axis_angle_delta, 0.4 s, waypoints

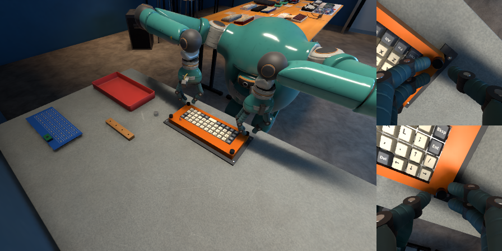R 409 -133 58, 0 -1 -100, 45 -89 1, 21, tips 0 -19 146, 12 19 147, -12 19 147. L 404 141 57, 0 0 -100, -60 80 0, 21, tips 0 19 146, 12 -19 147, -12 -19 147. Base. Camera 887 257 501, -56 -46 -69, -64 76 1

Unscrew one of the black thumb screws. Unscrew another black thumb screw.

right position: -0.4 -0.1 -1.5; rotation: 0.00 0.00 -1.00 15.0; gripper: 2.1; thumb: 0.0 0.0 0.0; index: 0.0 0.0 0.0; middle: 0.0 0.1 0.0
left position: -0.3 0.0 -1.6; rotation: 0.00 0.00 -1.00 16.8; gripper: 2.1; thumb: 0.0 0.0 0.0; index: 0.0 0.0 0.0; middle: 0.0 0.0 0.0
base: 0.0 0.0 0.0
